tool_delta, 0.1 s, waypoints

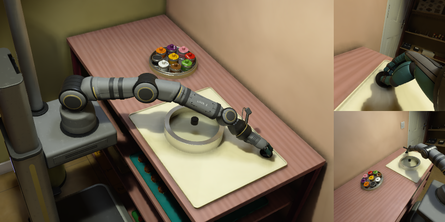R 439 1112 1015, 56 81 19, 54 -18 -82, 12, tips 13 25 105, 18 50 106, 3 49 106. Base. Camera 1141, 3 67 74, 100 -5 0

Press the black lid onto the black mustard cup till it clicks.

R528499470500500500488t501511497i499494498m500496498 B501501500
